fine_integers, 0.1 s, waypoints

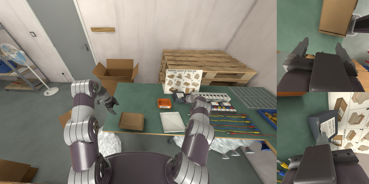R 686 -474 96, 69 -1 -73, 73 0 69, 0. L 507 201 152, -2 -31 -95, -100 8 -1, 94. Base. Camera 26 -1 838, 71 0 -70, 0 -100 0
68558,-47400,9605,17805,17703,7021,33,50651,20094,15162,19650,-21287,3251,9400,0,0,0

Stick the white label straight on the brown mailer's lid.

68440,-47373,9479,17824,17752,6957,0,50632,20089,15169,19630,-21270,3254,9400,-54,65,1
